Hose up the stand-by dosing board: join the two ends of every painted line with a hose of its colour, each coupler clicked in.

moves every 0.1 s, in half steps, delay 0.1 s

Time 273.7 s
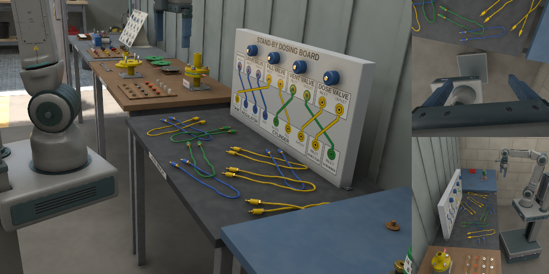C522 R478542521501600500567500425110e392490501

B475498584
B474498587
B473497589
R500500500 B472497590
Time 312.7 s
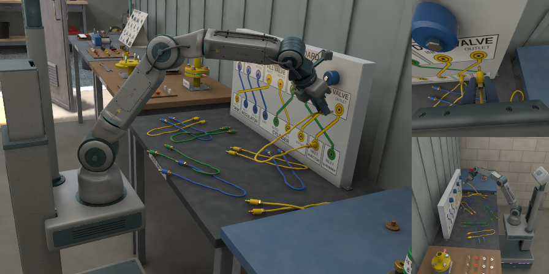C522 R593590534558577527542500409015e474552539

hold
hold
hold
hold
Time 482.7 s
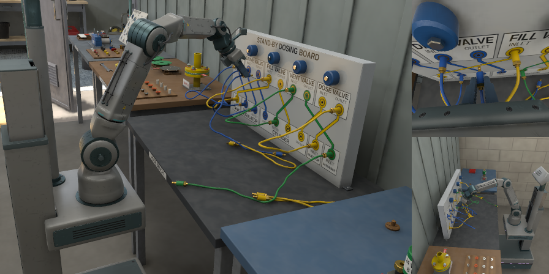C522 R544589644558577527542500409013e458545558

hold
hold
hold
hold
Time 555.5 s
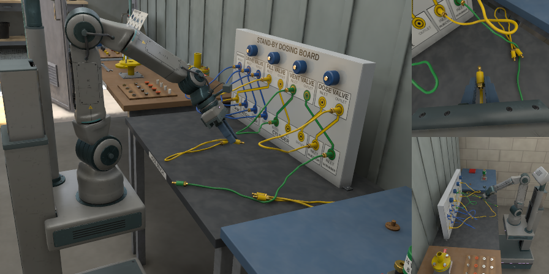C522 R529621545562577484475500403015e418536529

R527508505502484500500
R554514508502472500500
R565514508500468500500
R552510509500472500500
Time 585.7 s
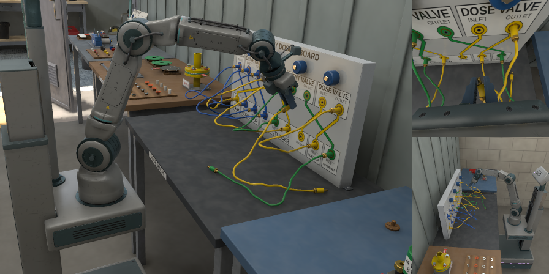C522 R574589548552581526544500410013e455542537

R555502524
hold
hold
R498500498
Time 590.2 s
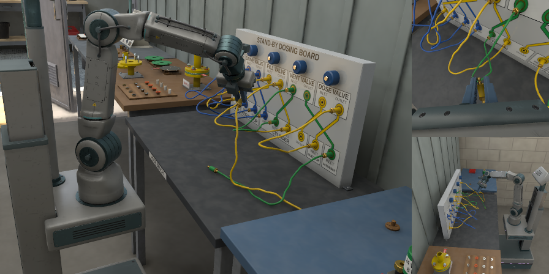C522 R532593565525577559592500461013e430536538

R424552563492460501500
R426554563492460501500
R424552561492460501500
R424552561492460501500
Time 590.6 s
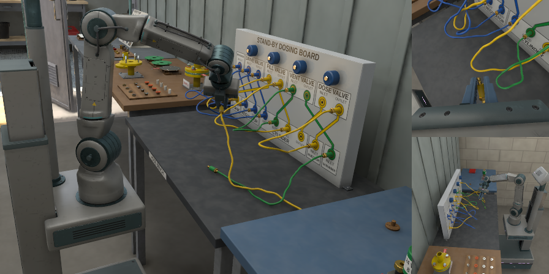C522 R515605580505581559600500492013e427536540

R424552563492460499500
R424552563492460499500
R424552561492460499500
R426552561492460499500
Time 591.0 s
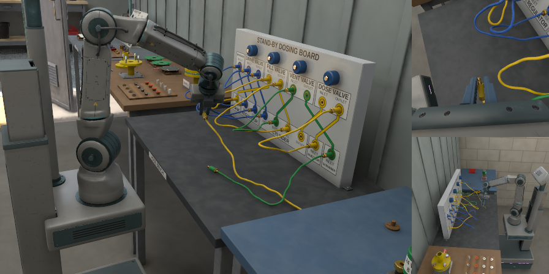C522 R501614591491584554599500516013e426536541

R425554559491462498500
R422554563493462497500
R412558571493460497500
R418566564489462494500
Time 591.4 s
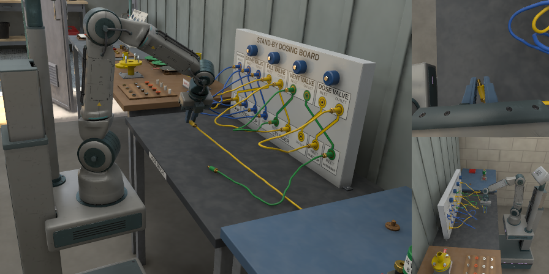C522 R485627604478587543589500545000e428536543

R445554535491472494500
hold
R496506501
hold
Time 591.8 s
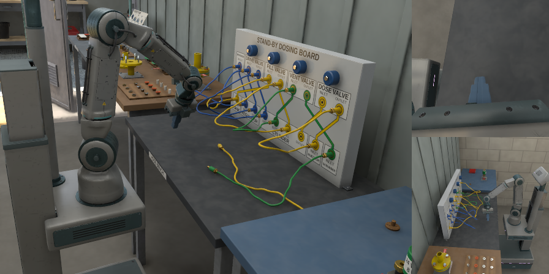C522 R475636611475590534581500559000e431536545

hold
hold
R500500500
hold
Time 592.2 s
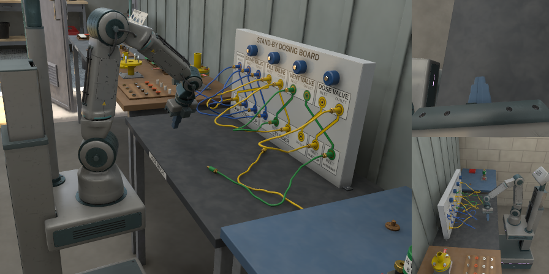C522 R476636610475590535581500559000e431536545

hold
hold
hold
hold
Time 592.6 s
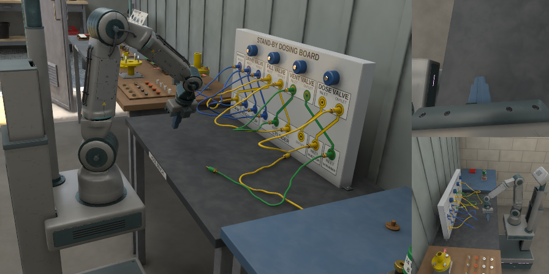C522 R476636610475590535581500559000e431536545

hold
hold
hold
hold
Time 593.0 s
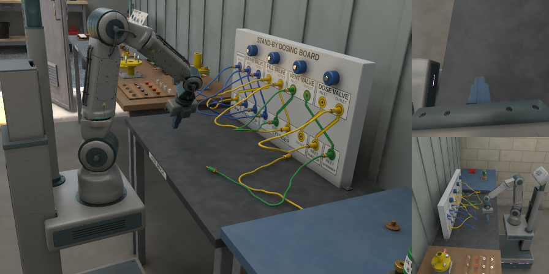C522 R476636610475590535581500559000e431536545

R534500473502514502510
R568502449507528503514
R591504430509538504500
R591504432509538504505
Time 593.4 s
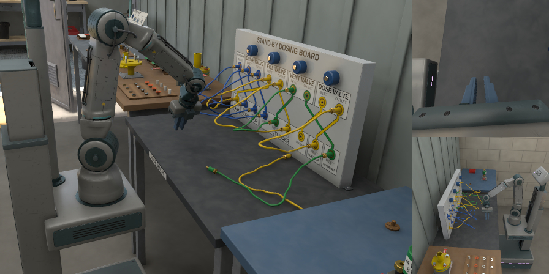C522 R482636606477589539586500551014e432536544

R591502432507538505500
R593502432509538502504
R593502432509538502500
R593502432508536501500
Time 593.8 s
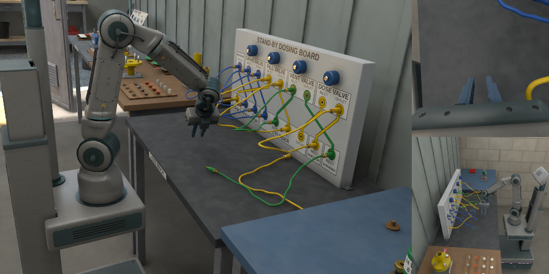C522 R500636592486586549596500527023e438537541

R593502432508534501500
R595502433508534501500
R598502435508534501500
R598500437508534499500
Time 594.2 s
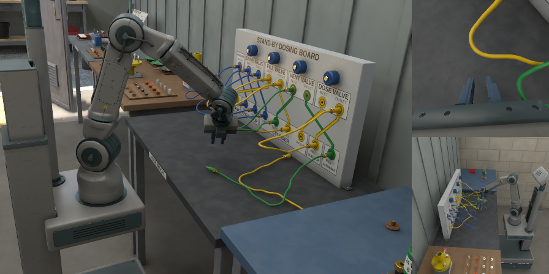C522 R519637578498583556600500503023e447539537

R599500443508536499500
R599500451506538499500
R597502466506540499500
R590500483506540497500
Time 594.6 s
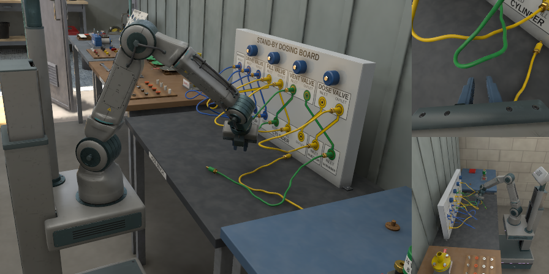C522 R539637566513580559598501478023e457543533

R584500503504540497500
R577500518502538498500
R570500536502540498500
R566502549500540498500
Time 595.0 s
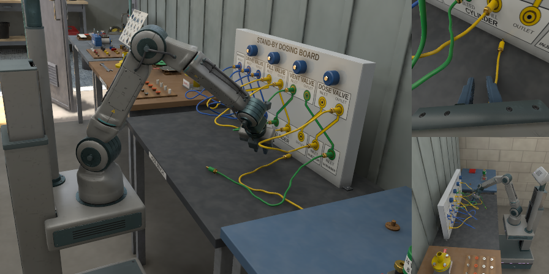C522 R556637565529578556588501453023e464546533

R569502556500536498500
R576506557500530500500
R581508550500522500500
R575508543500514500500
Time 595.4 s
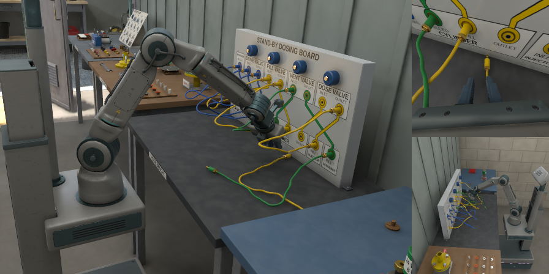C522 R571637575543577547574500432023e469549539

R548506526500506498500
hold
hold
R500498498
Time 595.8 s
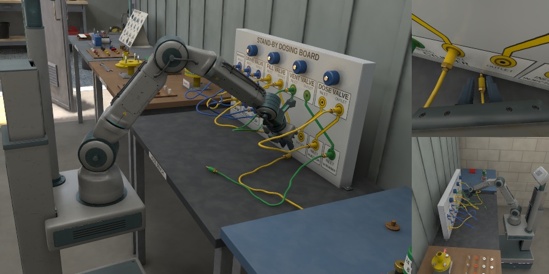C522 R581639581545577544569500428023e476554544

hold
R500510498498500502500
R499530494496502503500
R499544494496504503500
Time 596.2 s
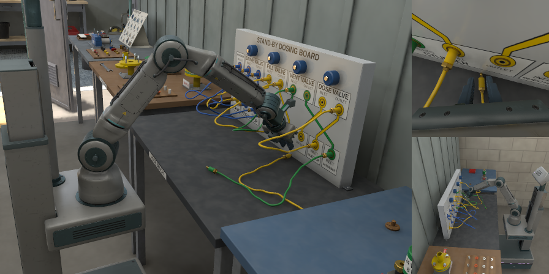C522 R581639580545577544569500428023e477554544

R497544496
R498532498
R500520500
R500508500
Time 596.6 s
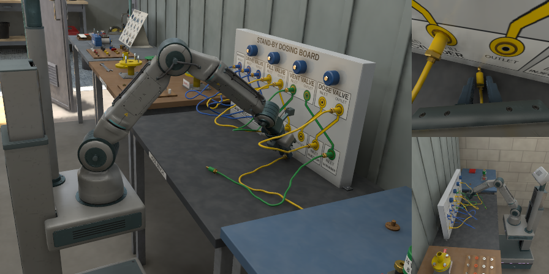C522 R580647580545579542568500427023e479556544

hold
hold
R500500500500500500477
hold
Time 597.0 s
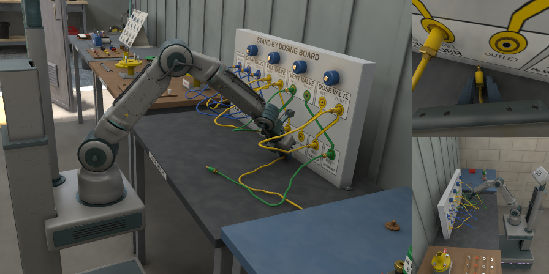C522 R581648580545579542568500427023e480556544

hold
hold
R498496498
R488478490
R480456479500504500500
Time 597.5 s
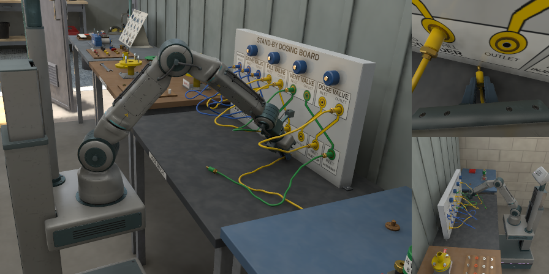C522 R580648579545579542568500427014e480556544

R476440472500510500500
R483438473502518500500
R489442476502526500500
R496444478502530498500
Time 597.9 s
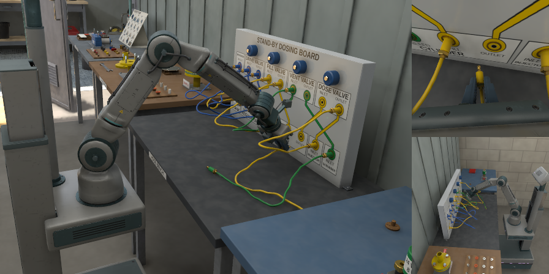C522 R576636574549578539561500421014e471550543

R501450484501532496500
R505458485501532496500
R504474491502522498500
hold
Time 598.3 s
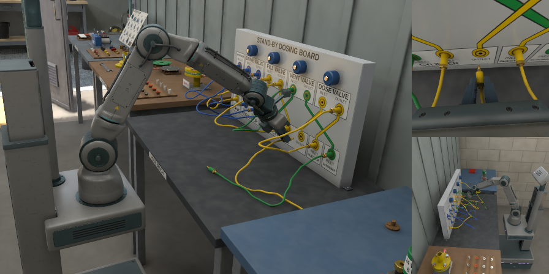C522 R576627571558577528543500410014e463546547

hold
hold
hold
R516500507500504500500
R531500515500506500500
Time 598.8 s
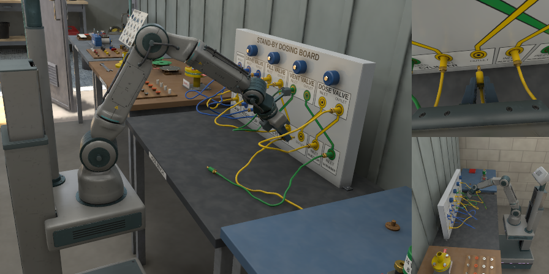C522 R577626571559576527541500409014e462545548

R536500520
R529500515
R527498513502502498500
R529500513501502496500
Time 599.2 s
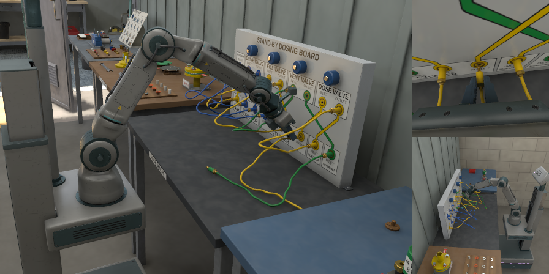C522 R583626574559576525539500408014e467548551

R533500514503500493500
R535500516502500491500
R534500516502500491500
R525500512
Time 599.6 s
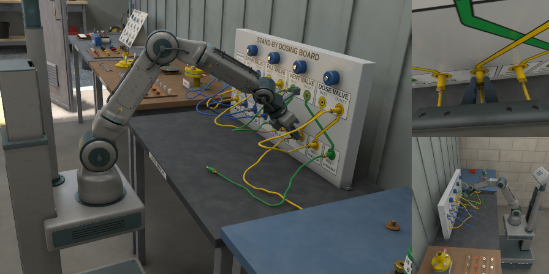C522 R586627575560576526539501408014e470550552

R509500502501500496500
R493500495498502500500
R491500498498502502500
R496500499
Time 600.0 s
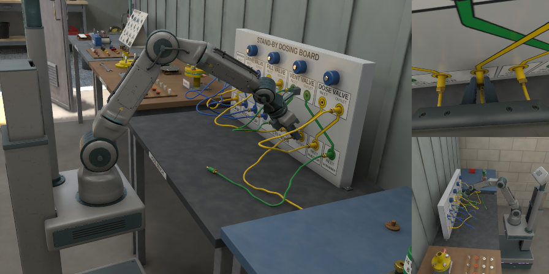C522 R586627575560576525539500408013e469550552

R498500500
R500500498
hold
hold
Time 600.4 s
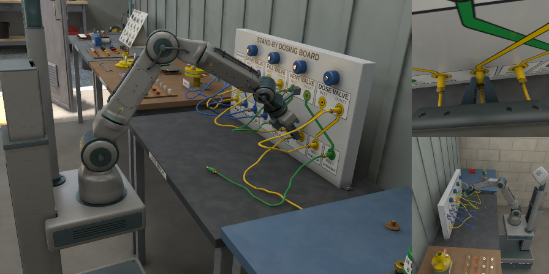C522 R586627575560576525538500408013e469550553

R498500498500500500511
hold
hold
hold
hold
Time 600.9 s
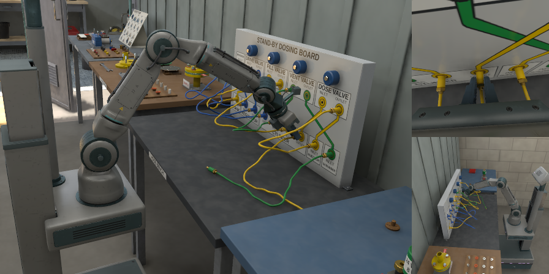C522 R586627575560576525538500408013e469550553

hold
hold
hold
R487488496500490502500
R463468487500476500500
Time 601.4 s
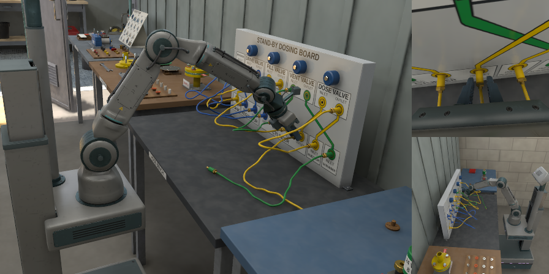C522 R586627575560576525538500408024e469550553

R442456474500464500500
R436462473500458500500
R438480475500456502500
R441496476500458502500
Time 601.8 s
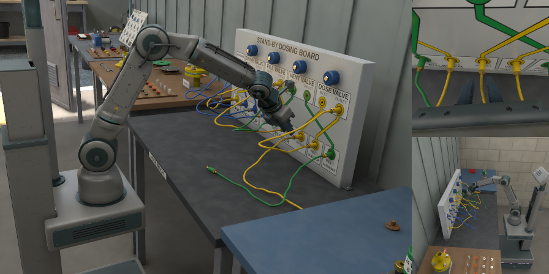C522 R576620571553577536557500418024e463545544

R441506476500458502503
R441516476500458502500
R443520476500458500500
R443520476500458500500
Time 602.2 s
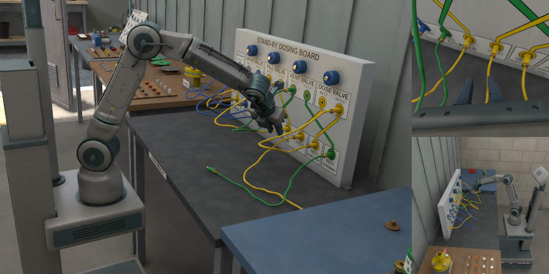C522 R564621566540577550578500438027e459544537

R443520476500458500500
R443522476500458502500
R442522474498458502500
R440522474498458500500
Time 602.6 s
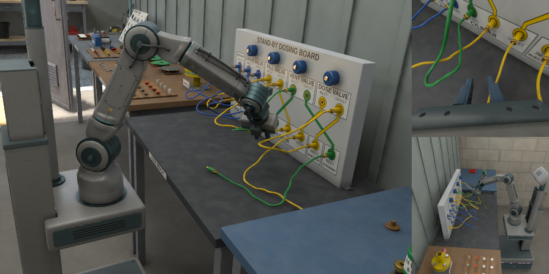C522 R553625561524577559593500463027e459544533

R440520474500458500500
R441520476500458500500
R443520476500458502500
R441520476500458502500
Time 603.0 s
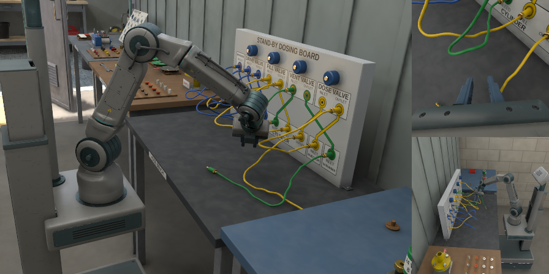C522 R541629556506578563600500491027e459544530

R440520474500458502500
R440520474502458500500
R440520474502458500500
R442520474502458502500
